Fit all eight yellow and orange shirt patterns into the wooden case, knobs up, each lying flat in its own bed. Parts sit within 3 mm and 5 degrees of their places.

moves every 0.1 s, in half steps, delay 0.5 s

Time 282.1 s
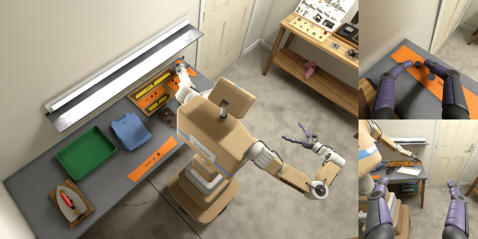C559 R667836435438517577578504562126t500426646i500574647e667819340 L506913638508561579599500489022t500520646i500481646e510848531

Lt500496499i500506498
Lt500488495i500519491
Lt500480489i500530482
Lt500478488i500532480
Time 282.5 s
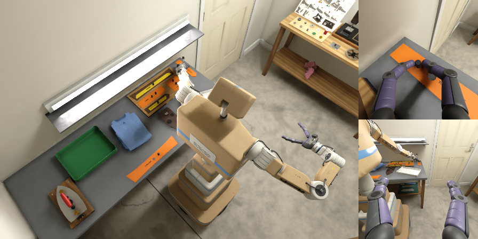C559 R667836435438517577578504562126t500426646i500574647e667819340 L507914638508561579599500489012t500515646i500486647e509848531

Lt500478488i500532480
Lt500478489i500532481
L500494496
hold
hold
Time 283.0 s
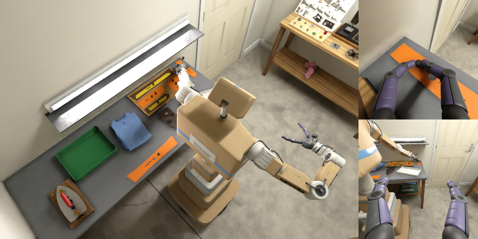C559 R667836435438517577578504562126t500426646i500574647e667819340 L507914638509561578599500489007t500513645i500489646e509848531

hold
L502478496498498498500
L510458490494492498500
L525452477494480498500
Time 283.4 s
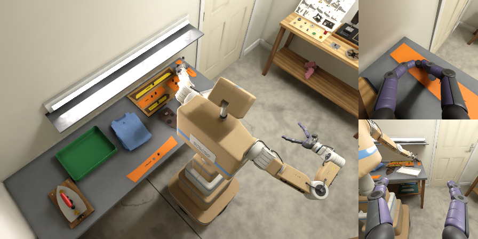C559 R667836435438517577578504562126t500426646i500574647e667819340 L507914638509562578599500489007t500512645i500489646e510848531

L540454464496470498500
L550462458498466498500
L550470458500464498500
L550478458500460500500
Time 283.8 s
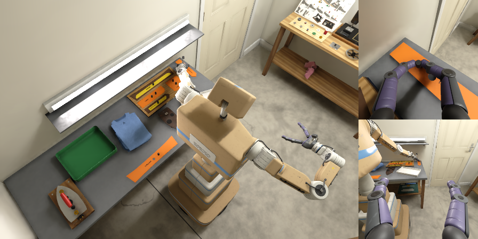C559 R667836435438517577578504562126t500426646i500574647e667819340 L507910637507563577600499491007t500512645i500489646e515851528

L552480457498460500500
L552480455498460502500
L546482460500464502500
L527488473500478502500
